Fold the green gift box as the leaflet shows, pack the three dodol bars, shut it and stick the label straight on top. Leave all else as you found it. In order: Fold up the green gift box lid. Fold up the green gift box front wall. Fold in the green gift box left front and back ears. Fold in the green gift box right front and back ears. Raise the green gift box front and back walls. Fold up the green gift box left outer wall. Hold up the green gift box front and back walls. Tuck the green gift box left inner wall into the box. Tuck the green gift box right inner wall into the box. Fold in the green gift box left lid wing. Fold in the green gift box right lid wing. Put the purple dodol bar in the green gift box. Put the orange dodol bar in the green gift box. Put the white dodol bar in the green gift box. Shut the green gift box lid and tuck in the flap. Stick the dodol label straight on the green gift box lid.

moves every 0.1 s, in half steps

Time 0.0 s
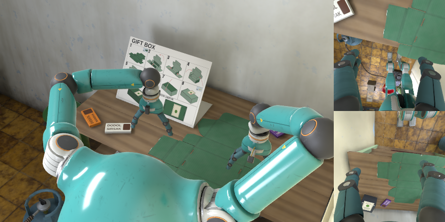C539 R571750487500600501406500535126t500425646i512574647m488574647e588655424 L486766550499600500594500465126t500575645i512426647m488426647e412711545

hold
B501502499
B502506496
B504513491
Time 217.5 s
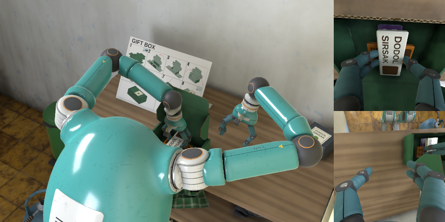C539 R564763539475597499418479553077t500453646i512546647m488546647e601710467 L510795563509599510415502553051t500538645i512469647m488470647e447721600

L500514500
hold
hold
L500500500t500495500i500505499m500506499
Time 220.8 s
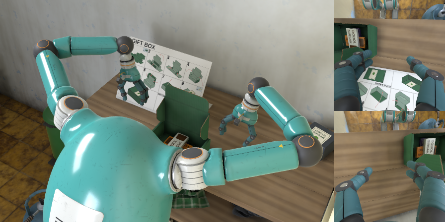C539 R564763539475597499418479553077t500453646i512546647m488546647e601710467 L466765595511597479415520549077t500548646i512454647m488454647e386708595

L491498543
L496498522500500500500
L499500506
hold
hold
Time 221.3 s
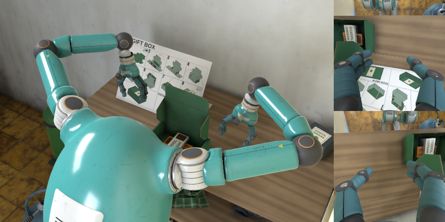C539 R564763539475597499418479553077t500453646i512546647m488546647e601710467 L465765599511597478415521549077t500548646i512454647m488454647e386708595

B499500500
B491501500
B477504500
L496496496500500500500 B462507500
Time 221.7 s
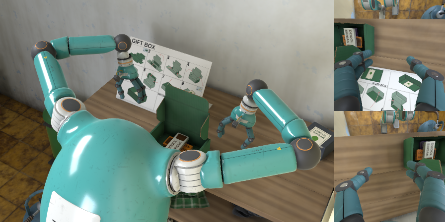C539 R560764534475597499418479553077t500453646i512546647m488546647e598710464 L461765595510597477415520549077t500548646i512454647m488454647e383708592

B451508500
B447509499
B448509499
B456507500
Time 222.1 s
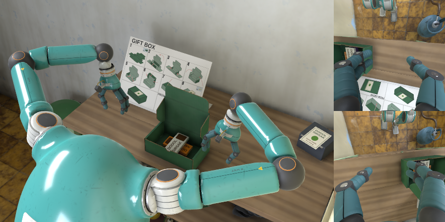C539 R544763516475597499418479553077t500453646i512546647m488546647e583710447 L446764576511597478415521549077t500548646i512454647m488454647e369708575

B468505500
B484503500
hold
hold
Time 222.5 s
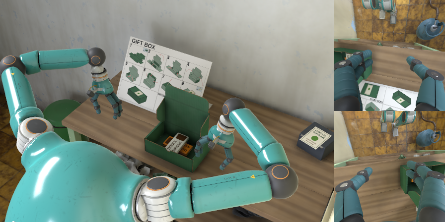C539 R540763511475597500418479553077t500453646i512546647m488546647e577710439 L441765571511597478415521549077t500548646i512454647m488454647e363708568

hold
hold
hold
hold
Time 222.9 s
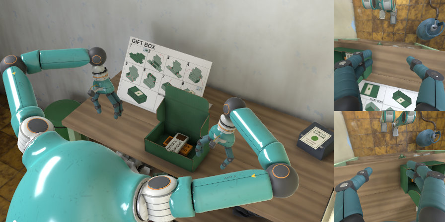C539 R540763511475597499418479553077t500453646i512546647m488546647e578710440 L442764572511597478415521549077t500548646i512454647m488454647e363708568

hold
R504502519495516511500t500505500i500496500m500496500 L538474506494484499500t500494500i500505500m500505500
R508504537490530521500 L573448510488468497500t500487500i500512500m500512500
R513506546489534525500i500496500m500496500 L589442514486464496500i500512500m500512500
